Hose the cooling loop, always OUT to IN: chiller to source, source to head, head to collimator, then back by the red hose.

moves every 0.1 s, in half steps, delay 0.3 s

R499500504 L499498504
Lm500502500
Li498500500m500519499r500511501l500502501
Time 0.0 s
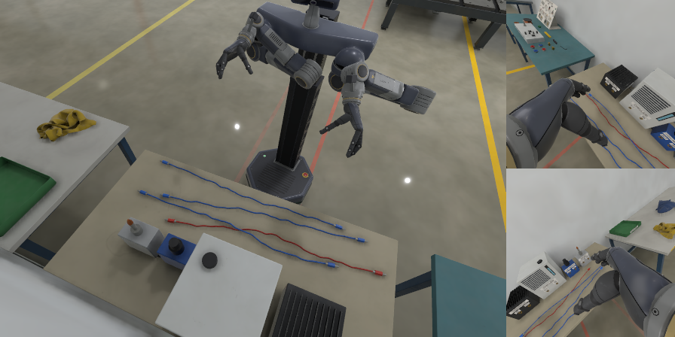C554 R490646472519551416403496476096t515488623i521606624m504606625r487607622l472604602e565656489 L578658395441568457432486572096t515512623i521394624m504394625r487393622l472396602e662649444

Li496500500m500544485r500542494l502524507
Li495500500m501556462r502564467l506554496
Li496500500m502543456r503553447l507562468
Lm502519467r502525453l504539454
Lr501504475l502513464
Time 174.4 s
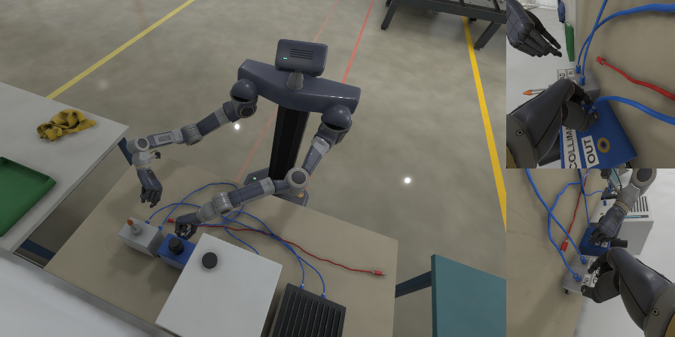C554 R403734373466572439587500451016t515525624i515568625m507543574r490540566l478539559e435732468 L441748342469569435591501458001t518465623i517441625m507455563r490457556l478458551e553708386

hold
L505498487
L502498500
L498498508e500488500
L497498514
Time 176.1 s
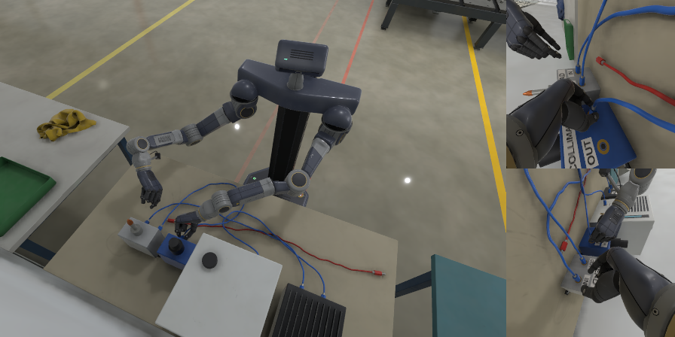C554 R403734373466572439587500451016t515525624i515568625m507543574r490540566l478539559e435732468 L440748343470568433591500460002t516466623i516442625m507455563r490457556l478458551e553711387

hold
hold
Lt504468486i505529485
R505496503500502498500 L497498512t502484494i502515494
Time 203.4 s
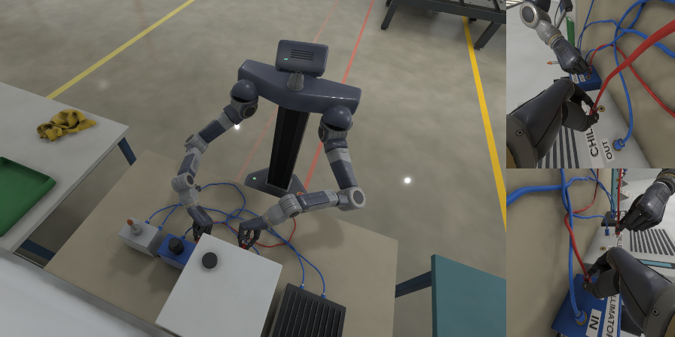C554 R458748342478570432595500468005t516533625i516560625m507545563r490543556l478542550e442735455 L503737332473567431593500463004t516467624i517441626m507455562r490457555l478458551e610724378

R498496500
R497496497
R499498496
R499498494
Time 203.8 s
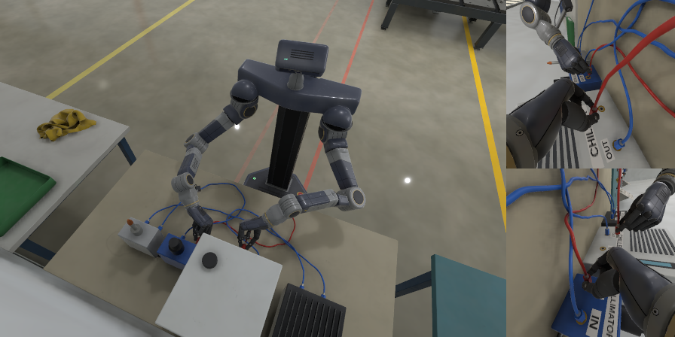C554 R457748342478570432595499468004t516533625i516560625m507545563r490543556l478542550e442735455 L503737332473567431593500463004t516467624i516441626m507455562r490457555l478458551e610724378

R499498494
R497498493t501515495i503486495
R497498493t500518494i503483494
R495498493t500521492i504480492
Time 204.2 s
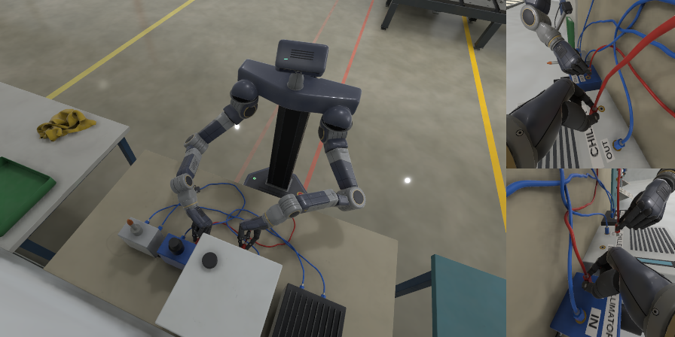C554 R457748340478570432595499468004t517533625i516560625m507545563r490543556l478542550e442734454 L503736332473567431593500463004t516467624i516441626m507455562r490457555l478458551e610724378

R497500493t499524490i503478491
Rt499527489i504475489
R497500495t499529487i503472487
Ri505472487
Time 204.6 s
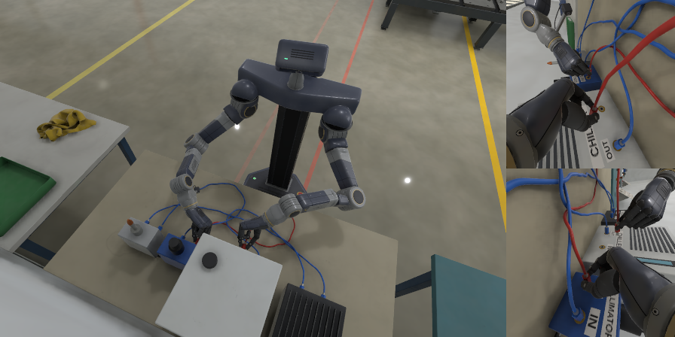C554 R457748340478570432595500469004t519534625i519559625m507545563r490543556l478542550e442734453 L503736332473567431593500463004t516467624i516441626m507455562r490457555l478458551e610724378

Rt498529487
hold
R497500497
R497500503 Lt500487496
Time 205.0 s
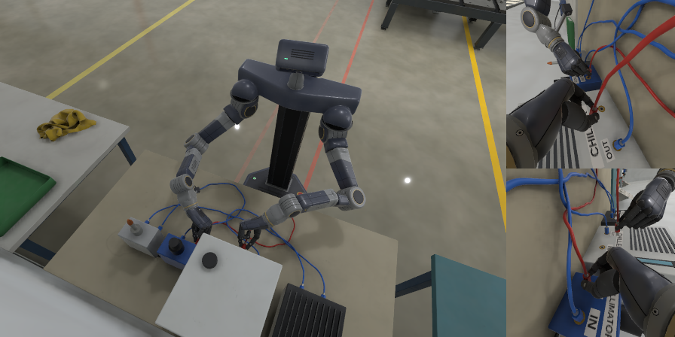C554 R457748340478570432595500469003t519535624i516559625m507545563r490543556l478542550e442734453 L503736332473567431593500463004t516467624i516441626m507455562r490457555l478458551e610724378

R500500508
R502498511
R505498513t498524490i505476489
R504498509t496516494i503484494
Rt496513495i502486495
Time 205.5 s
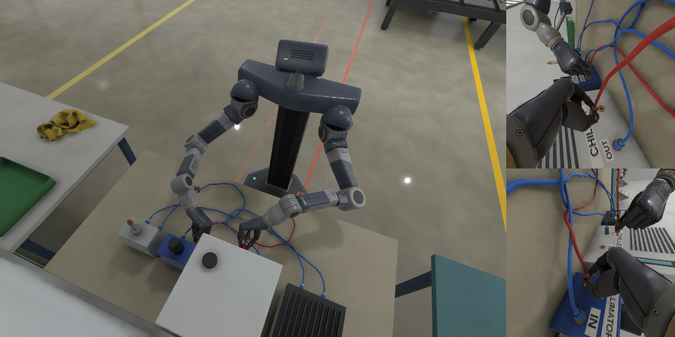C554 R457748341478570432595499468003t518535624i516559625m507545563r490543556l478542550e442735454 L503737332473567431593500463004t516467624i516441626m507455562r490457555l478458551e610724378

hold
hold
Rt500515495i502487495
hold
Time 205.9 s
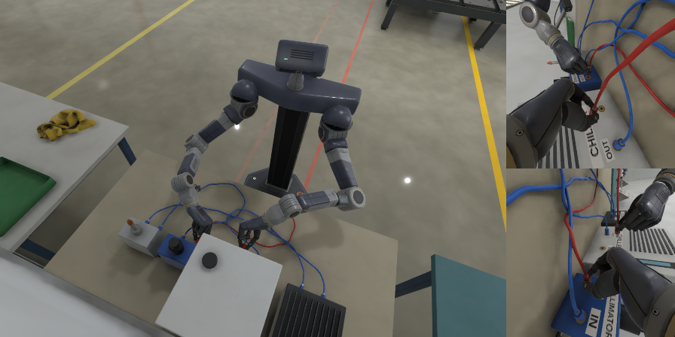C554 R457748342478570432595500468004t515533624i516559625m507545563r490543556l478542550e442735455 L503737332473567431593500463004t516467624i516441626m507455562r490457555l478458551e610724378

R502494500
R501494496
R499496494
R499498494
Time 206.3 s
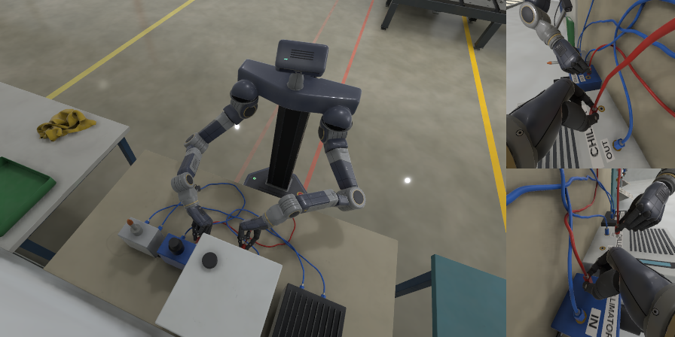C554 R457748342478570432595500468004t515533624i516559625m507545563r490543556l478542550e442735455 L503737332473567431593500463004t516467624i516441626m507455562r490457555l478458551e610724378

R499498496
R497498495
R497498493t501517495i503485495
R495498493t501520493i503482493
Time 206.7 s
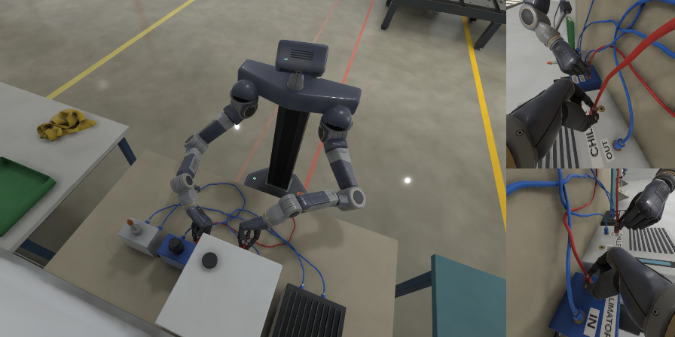C554 R457748340478570432595499468004t515533624i516559625m507545563r490543556l478542550e442734453 L503737332473567431593500463004t516467624i516441626m507455562r490457555l478458551e610724378

Rt501523492i504479492
Rt500525490i504476490
R497500495t500528488i504474488
Rt500530487i502473487
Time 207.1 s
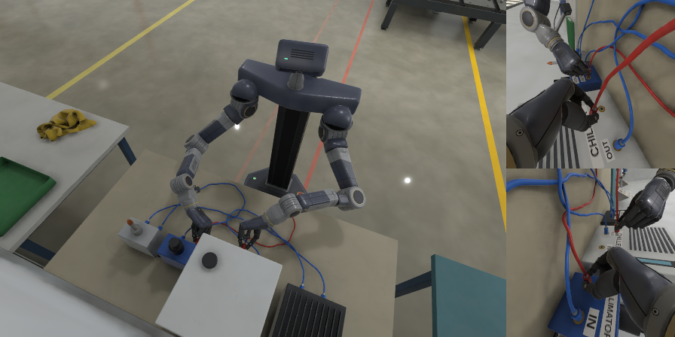C554 R457747340478570432595500469004t517534624i516559625m507545563r490543556l478542550e442734453 L503736332473567431593500463004t516467624i516441626m507455562r490457555l478458551e610724378

hold
hold
hold
R492500488t501533485i506470485
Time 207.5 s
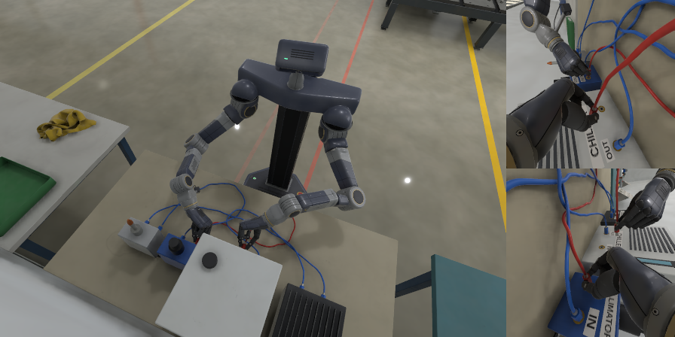C554 R457747340478570432595500469003t517534624i516558625m507545563r490543556l478542550e442734453 L503736332473567431593500463004t516467624i516441626m507455562r490457555l478458551e610724378

R489500483t501535483i506468483
R484498480t502535483i507468483
R479500475t501536482
R477500475
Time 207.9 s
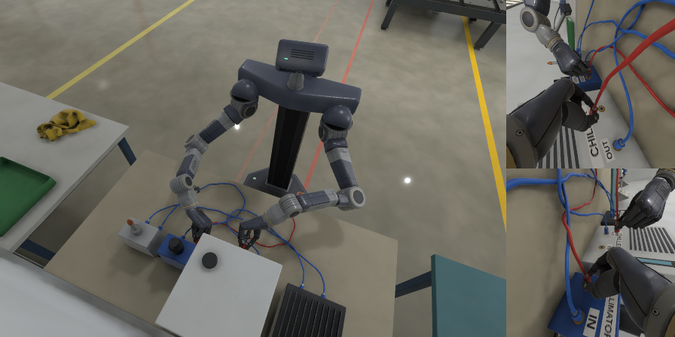C554 R457748340478570432595499469003t518534624i516558625m507545563r490543556l478542550e442734452 L503736332473567431593500463004t516467624i516441626m507455562r490457555l478458551e610724378

R481498482t500534483i507467482
R484494488t498532484
R489494494t496529486
R490496498500502502500
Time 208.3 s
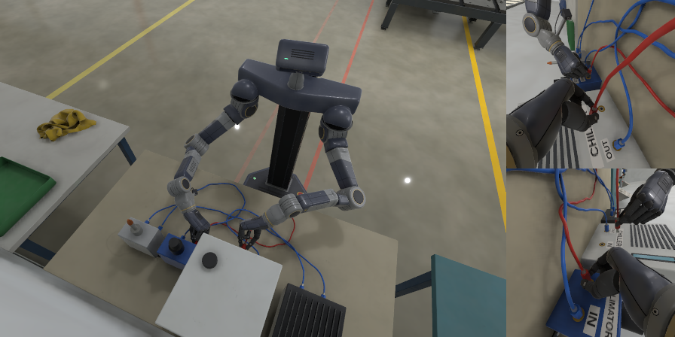C554 R455748336478570432595499469000t522537623i516559625m507545563r490543556l478542550e443732449 L503737332473567431593500463004t516467624i516441626m507455562r490457555l478458551e610724378

R490496498
hold
hold
R495498497
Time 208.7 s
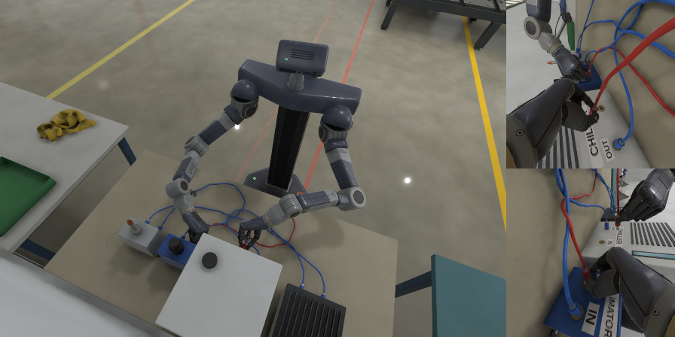C554 R454748335478570432595500469000t522538623i516559625m507545563r490543556l478542550e443731448 L503736332473567431593500463004t516467624i516441626m507455562r490457555l478458551e610724378

R500498498
R506498501e497498503
R509500506t495531484i507465480
R509500506
Rt495529487i506468483
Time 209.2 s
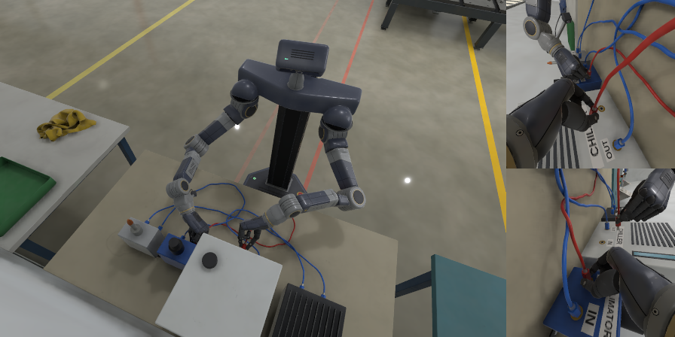C554 R455748335478570432595500469001t522537624i516559625m507545563r490543556l478542550e443731449 L503737332473567431593500463004t516467624i516441626m507455562r490457555l478458551e610724378

Rt496533484i507465480
Lt500486495
hold
R500496502
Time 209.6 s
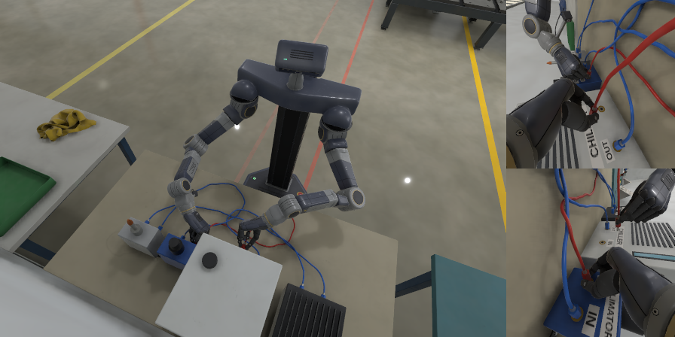C554 R455748335477570432595500468002t520535624i516559625m507545563r490543556l478542550e442732449 L503737332473567431593500463004t516467624i516441626m507455562r490457555l478458551e610724378

R492496500
R486494497t495530486i506467482
R483492494t496531485
R485492493t496532484i506465480
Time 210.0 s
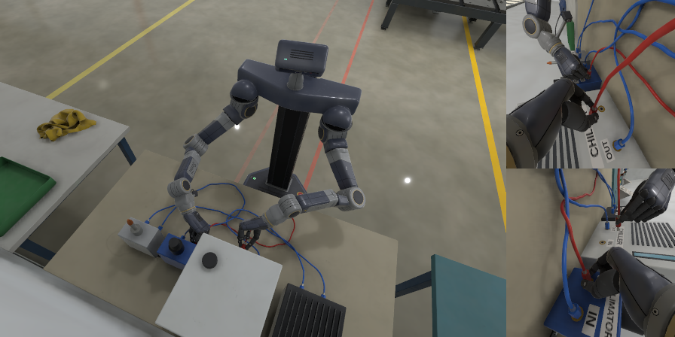C554 R455748335477570432595500468002t520536624i516559625m507545563r490543556l478542550e442731449 L503737332473567431593500463004t515466624i516441626m507455562r490457555l478458551e610724378

R488492491
R491494492
R494498490
R491500492
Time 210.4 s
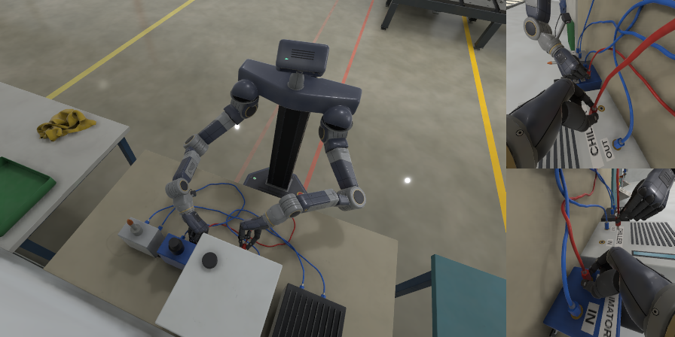C554 R454748335478571433595500469002t520536624i517560625m507545563r490543556l478542550e443730448 L503736332473567431593500463004t515466624i516441626m507455562r490457555l478458551e610724378

R487500495
R485498495
R483494494
R485496493
